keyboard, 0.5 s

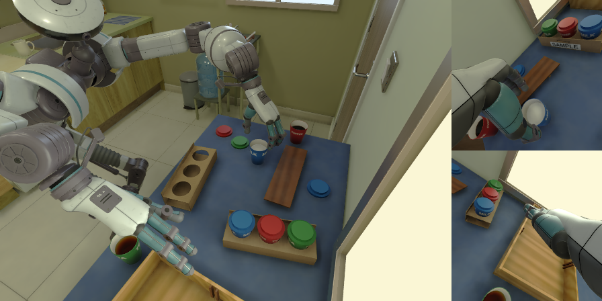R -191 463 241, 1 100 -1, 89 -1 -45, 35, tips 73 128 92, 37 177 120, 7 189 126. L 100 509 628, -5 100 6, -73 -7 68, 83, tips 22 -6 153, 30 -109 155, 6 -110 155. Camera 631, -2 67 74, 100 3 0

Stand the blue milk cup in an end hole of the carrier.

R> r1 x1 L> d2 f12 w2 x4 thumb 0 -4 0 index 0 3 0 middle 0 4 0
